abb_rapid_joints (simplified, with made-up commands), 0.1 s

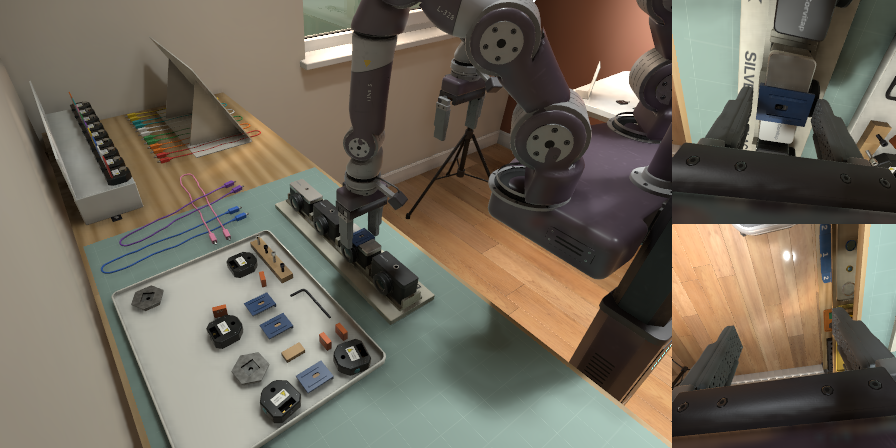R joints -39 19 16 106 0 39 39, 348 44 220, 0 0 -100, 0 100 0, 94. L joints 35 37 14 126 1 3 -36, 297 357 80, 0 0 -100, -1 100 0, 62. Torso joints 770. Base. Camera -246 797 657, 65 -45 -62, -57 -82 0
T_ROB_R: MoveAbsJ [-39.0,19.3,15.6,106.1,0.0,39.0,39.0], v10, fine, tool0;
T_ROB_R: g_MoveTo 94.0;
T_ROB_L: MoveAbsJ [35.4,36.9,14.0,126.1,1.0,3.1,-35.8], v10, fine, tool0;
T_ROB_L: g_MoveTo 61.5;
Set_torso [769.5];
Set_base [0.0,0.0,0.0];

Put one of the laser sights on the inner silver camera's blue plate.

T_ROB_R: MoveAbsJ [-39.0,19.3,15.6,106.2,0.0,39.0,39.0], v10, fine, tool0;
T_ROB_L: MoveAbsJ [35.4,35.1,13.3,126.8,0.8,4.9,-35.7], v80, fine, tool0;
Set_base [-0.1,0.0,0.0];
